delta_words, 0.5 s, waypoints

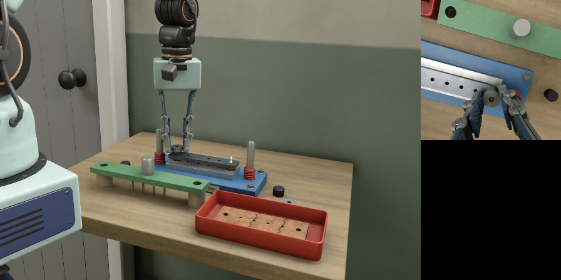R -66 272 798, 0 100 0, -99 0 -17, 27. Base. Camera 355, 1 31 95, 100 -3 0

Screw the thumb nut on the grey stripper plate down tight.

R right 3 away 2 ccw 52 open 12
